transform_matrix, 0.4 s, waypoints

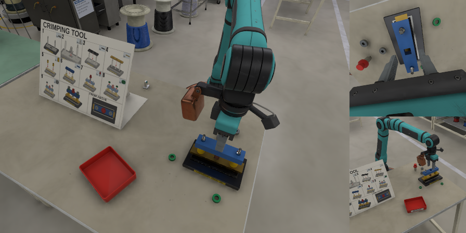R 738 191 134, 0 0 -100, 100 4 0, 48. Base. Camera 1091 219 564, -61 -31 -73, -48 88 3
matrix: -0.043 0.999 -0.003 0.738 0.999 0.043 0.005 0.191 0.005 -0.003 -1.000 0.134; gripper: 0.048
base: 0.000 0.000 0.000

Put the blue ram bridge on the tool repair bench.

matrix: -0.043 0.999 0.001 0.738 0.999 0.043 0.000 0.190 0.000 0.001 -1.000 0.095
